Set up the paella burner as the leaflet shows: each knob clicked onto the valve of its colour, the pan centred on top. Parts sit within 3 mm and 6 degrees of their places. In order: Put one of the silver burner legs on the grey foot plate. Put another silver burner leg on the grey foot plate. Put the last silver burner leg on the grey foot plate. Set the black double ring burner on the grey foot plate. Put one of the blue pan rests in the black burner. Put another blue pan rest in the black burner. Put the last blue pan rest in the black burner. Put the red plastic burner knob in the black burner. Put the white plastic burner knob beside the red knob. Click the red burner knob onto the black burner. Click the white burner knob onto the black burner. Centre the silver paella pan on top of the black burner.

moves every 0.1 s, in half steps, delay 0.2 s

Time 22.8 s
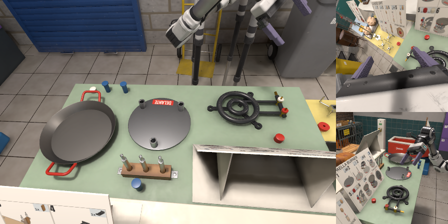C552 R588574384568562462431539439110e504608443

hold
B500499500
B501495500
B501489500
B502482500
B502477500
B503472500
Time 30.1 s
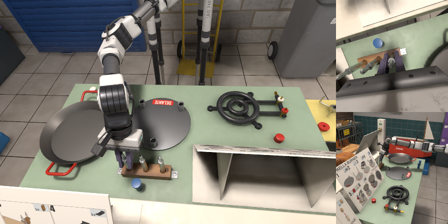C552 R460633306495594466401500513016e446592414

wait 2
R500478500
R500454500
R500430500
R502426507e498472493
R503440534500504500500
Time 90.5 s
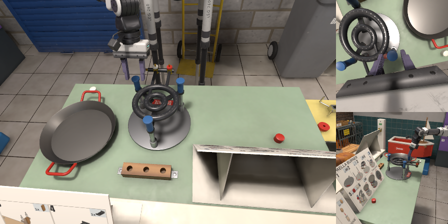C552 R464608377496596471401500514046e416560469

R500460500
R500478500
hold
hold
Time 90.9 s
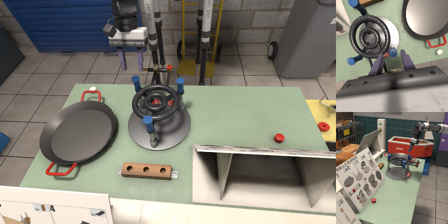C552 R464598377496596471401500514046e417555469

hold
B499501500
B497506500
B494513500
B490520500
B487526500
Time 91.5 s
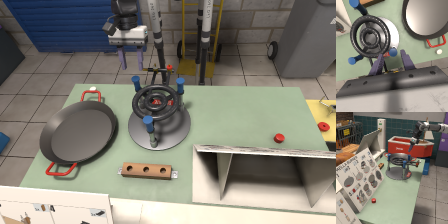C552 R465598378496596471401500514046e418554469

B484532500
B482537500
B480540500
B478543500
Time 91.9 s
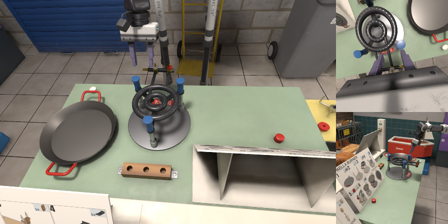C552 R475598382496596471401500514046e428554474

B478544499
B478544499
B479543500
B479541500
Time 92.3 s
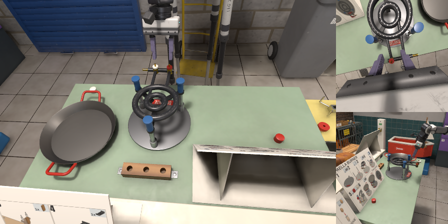C552 R492598390496596471401500514046e445554482

B481537500
B483533500
B486528500
B489522500
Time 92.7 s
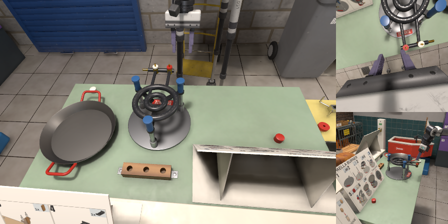C552 R509598398496596471401500514046e461554490

B493515500
B496507500
hold
hold
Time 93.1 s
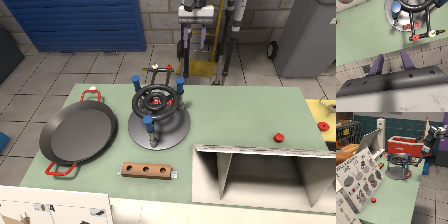C552 R519598403496596471401500514046e471554494

hold
hold
R503502497
R513508487500498500500
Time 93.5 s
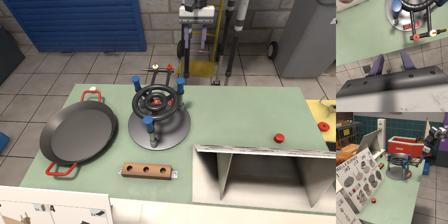C552 R518598403496596471401500514046e471554494

R530518473500496500500
R547528456500494500500
R560536443499492502500
R569542435497492500500
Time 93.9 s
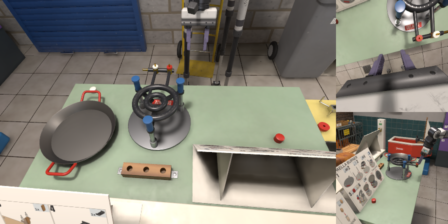C552 R523600400496596471401500512046e472555487

R573544431497490500496
R574544429498490499500
R574544429498490499500
R573544431497490500500
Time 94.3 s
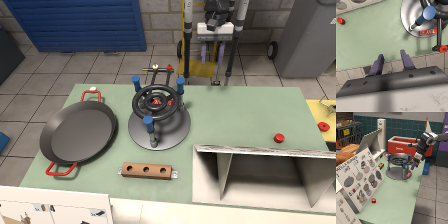C552 R534607388498595470400500507046e476556474

R573544431497490500500
R573544431497490500500
R573544431497490500500
R573544431497490500500
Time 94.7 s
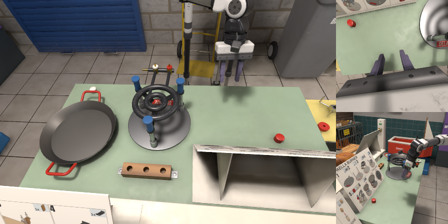C552 R549616374500595470400500500042e485560455

R573544431497492500500
R574542429496492499500
R573544431497490500500
R573544431497490500500
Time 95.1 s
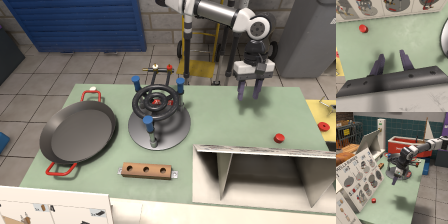C552 R564625360502595469400500493042e497565440

R572544429497490500500
R569540433496492499500
R561536439496492499500
R550528453497494500500
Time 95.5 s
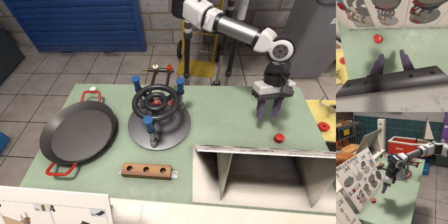C552 R580634346504595468401500487042e512571428

R534520466498494499500
R517510483
hold
hold
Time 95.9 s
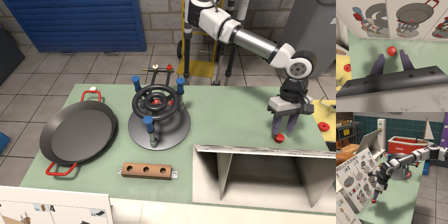C552 R590640337506594467402500482042e525575422

R500498500
hold
hold
hold
R498516496
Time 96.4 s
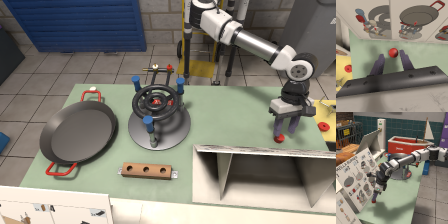C552 R591641336507594466402500482042e526576421

R498532493
R498542493
R500538497
R500524500
hold
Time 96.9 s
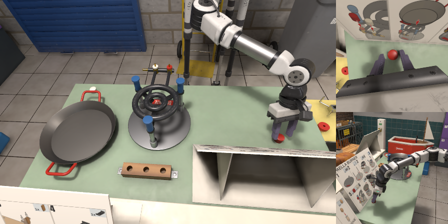C552 R591647335507594467402501482042e527580421

hold
R500500500499500502478
hold
R500500500500500500500
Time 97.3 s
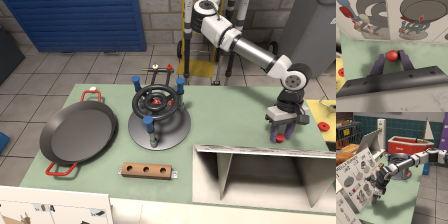C552 R591649335507594466402501482042e527580421

hold
R500500500
hold
hold
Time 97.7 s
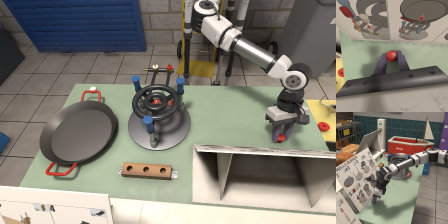C552 R591649335506594466402500482029e527580421

hold
R499478502
R492456506500502500500
R468442523502508501500
R443446541503514500500
R424450554503518500500
R416452560503520500500
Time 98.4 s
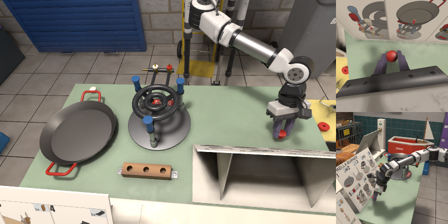C552 R587641338505594466401500485029e520574424

R412454565503520500500
R411454566503520500500
R411454566503520500500
R411454564503522500500e428478568
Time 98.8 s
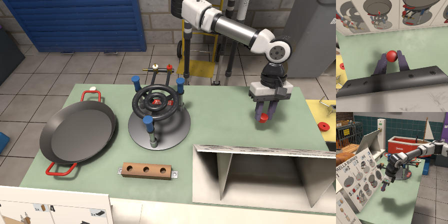C552 R570631350501594467400500498029e503568434

R411456564503522500500
R411456564502522501500
R411454566502520501500
R412454565500520500500
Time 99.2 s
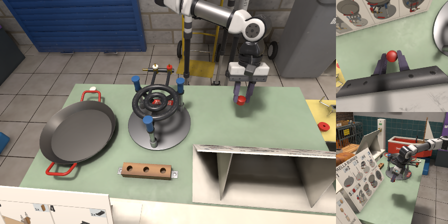C552 R554623361497595468401501511029e493564444

R409458565500520500500
R409460565500522500500
R408464567500522500500
R408470567500522500500
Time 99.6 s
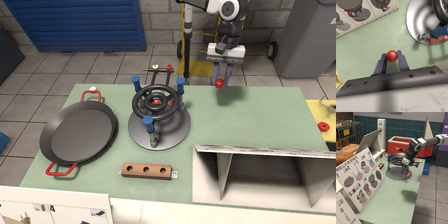C552 R536614374492594468403500525029e482559461

R407476568500520500500
R407482568500520500500
R409488565499520502500
R416492560499518502500
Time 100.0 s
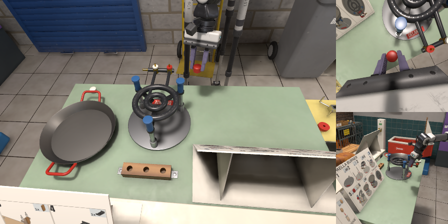C552 R518608387487594469408500539029e474555480

R433496549500514500500
R452500536500510500500
R475500518
hold
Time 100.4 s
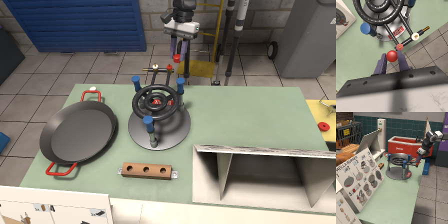C552 R500606400483594470414501551029e471555500

hold
hold
hold
hold
hold
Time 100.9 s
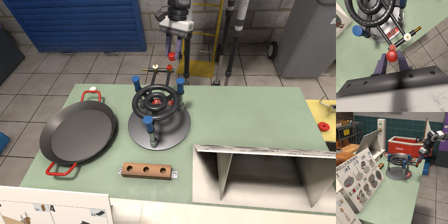C552 R498606401482594471415500552029e471555501

R494506492
R487510484
R484514482
R486516483
R491516490
R497516495
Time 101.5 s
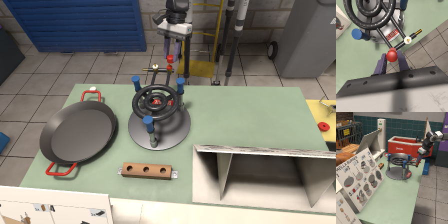C552 R496607399483594471415500552029e470556499

R500516500
R502516501
R500512500
hold
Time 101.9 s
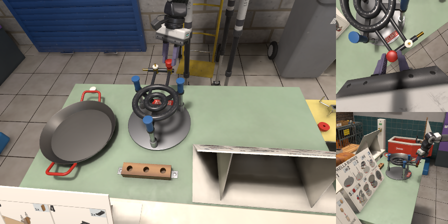C552 R495611397482594471415500552029e470558498

hold
hold
R500502500500502500513
hold
hold
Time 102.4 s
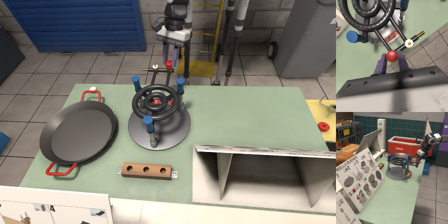C552 R494612397482594470415500552029e470559498

hold
hold
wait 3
R500478500
R496458502
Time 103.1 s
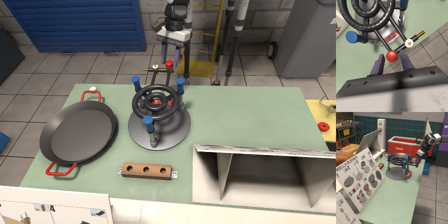C552 R494612397482594471415500553042e470559498

R478450511
R454460521500502500500
R425484531500504500500e498508553
R404506540500506500500e498520558
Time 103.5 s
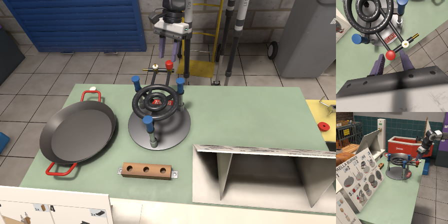C552 R492605399482594471415500553042e471556500

R393520544499508502500e499528564
R393520544499508502500
R394526540499506502500
R392530533499506502500
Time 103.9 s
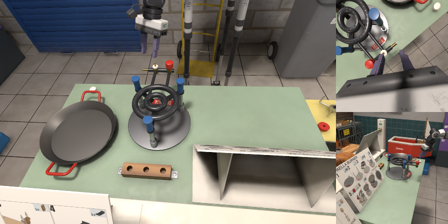C552 R473605406480594471417500556042e470558511

R393538523499508502500
R393542515499508502500
R397550505500506503500
R399554497500506503500
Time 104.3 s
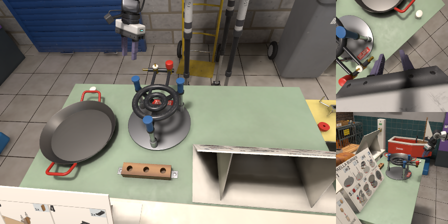C552 R449613412478593471421500561042e470565519

R402558486499508502500
R403562482497508503500
R406564479497506503500
R408564476497506503500
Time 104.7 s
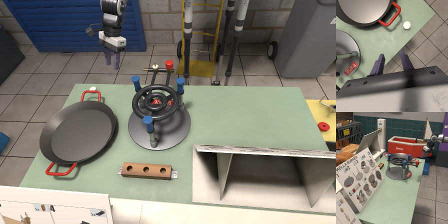C552 R428624410476593472424500565042e470571513

R413560477499506502500
R420556478499506502500
R436544483499506502500
R455530486
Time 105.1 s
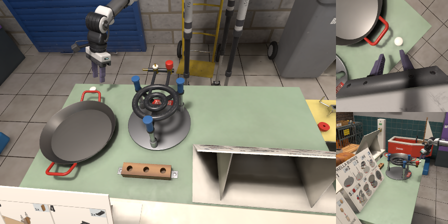C552 R413635406475593472426500567042e469577505

R476514491
R491504495
hold
hold
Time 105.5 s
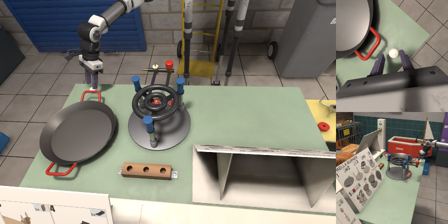C552 R404641404474592472427500569042e470581495

hold
R497516500
R493532499
R494542501
R497536500499500502500
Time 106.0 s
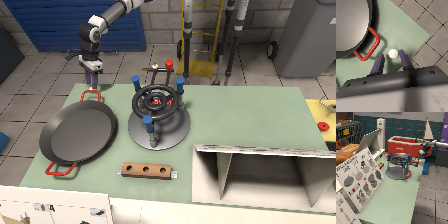C552 R404644404474592472427500569042e471582495

R500522500
R500508500
hold
R500500500500500500479
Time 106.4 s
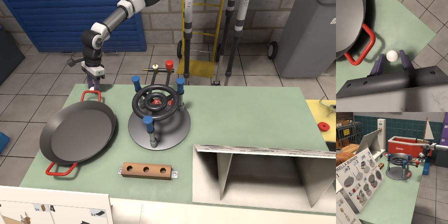C552 R403649404473592471427500569042e471585494

hold
hold
hold
hold
hold
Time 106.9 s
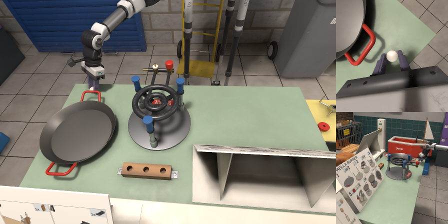C552 R403649404473592471427500569029e471585494

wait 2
R503478500
R508456499500502500500
R530438499500506500500
R557438498501512498500
R579436496501516498500
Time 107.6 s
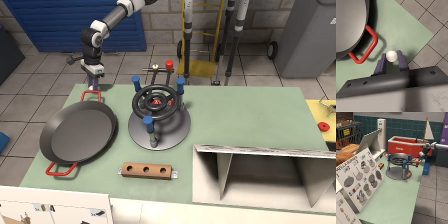C552 R404644404473592471428500569029e470582495

R590438495501518498500
R593438494501518498500
R594438493501518498500
R593436494501518498500e501466511
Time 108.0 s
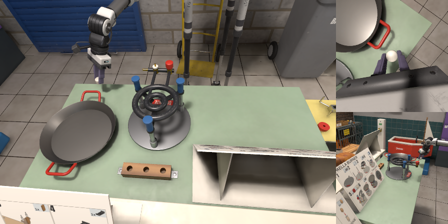C552 R418632403470592475435500576029e469574502

R595436496501518498500
R596436494501518498500
R594436493501518498500
R597442492500518497500
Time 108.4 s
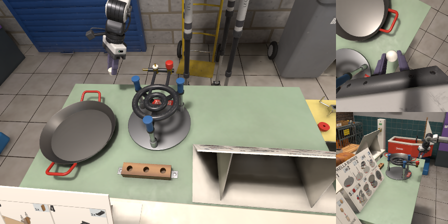C552 R437619403468592479445500583029e469567505

R600448492498518499500
R606460492500520500500
R610474493500520500500
R607488493500518500500
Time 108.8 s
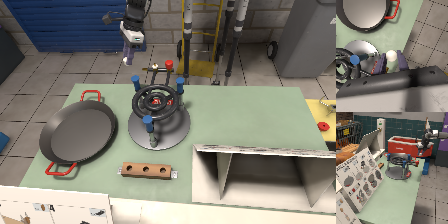C552 R459607402465592483457500590029e471557501

R598500495500516500500
R576506496500514500500
R555510496500510500500
R528506497
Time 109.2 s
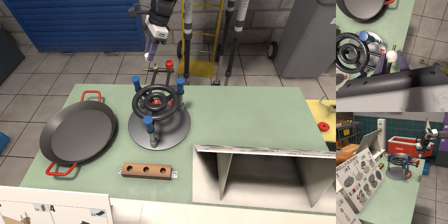C552 R480605401463592487469500595029e472554493

hold
R500500500
R500500500
hold
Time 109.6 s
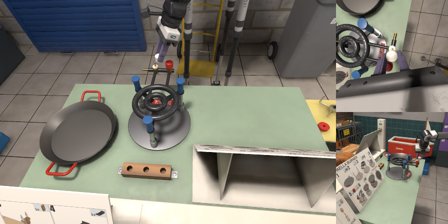C552 R485606401463592489472500596029e472554491

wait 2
R490506497
R481510495
R478514495
R481514497
R488516498
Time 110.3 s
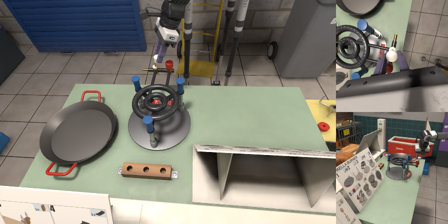C552 R483607400463592489472500596029e472554491

R496516499
R500516500
R500516500
R500512500
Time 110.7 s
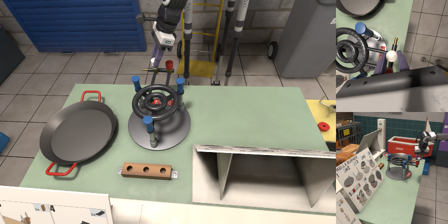C552 R480610399463592489472500596029e472556491

hold
hold
hold
R500502500500500500513
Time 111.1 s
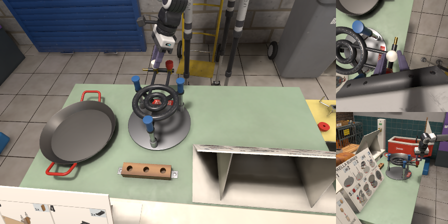C552 R480612399463592489472500596029e471557491

hold
hold
hold
hold
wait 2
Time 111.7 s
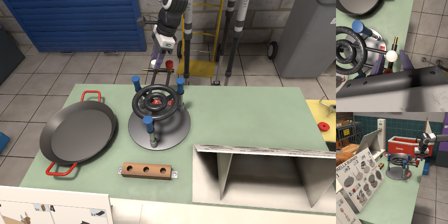C552 R480612399463592488472500596042e471557491

hold
R500478500
R500458500
R493450505497496495500
R485460511493494486500
R476484516487490479500
R471506520482488475500
